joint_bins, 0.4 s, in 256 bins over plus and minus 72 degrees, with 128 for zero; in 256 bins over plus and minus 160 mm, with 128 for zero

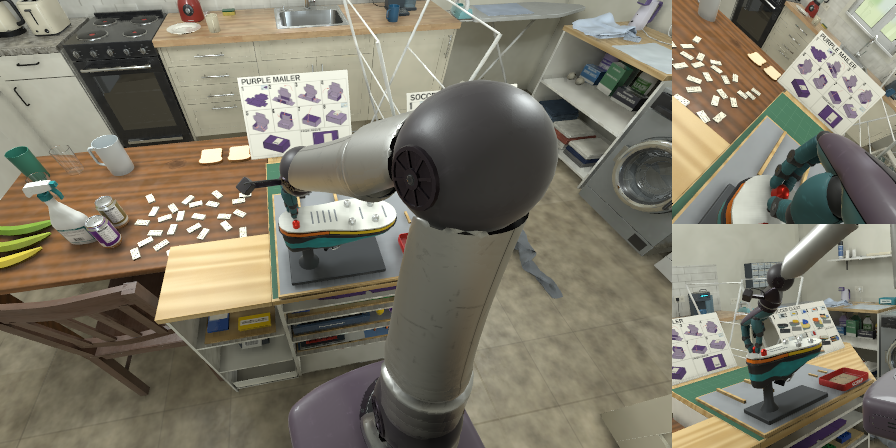R joints 6 14 16 112 -30 20 35, 536 68 230, -1 1 -100, 100 -3 -1, 9, tips 16 33 125, 23 55 125, 6 59 125, -10 43 56, -22 42 51. Torso joints 767. Base. Camera 15 130 770, 62 -20 -76, -31 -95 0

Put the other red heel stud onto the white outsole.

97 138 109 114 113 172 203 0 128 128 128 128 128 128 128 128 128 128 128 128 128 128 128 128 128 128 128
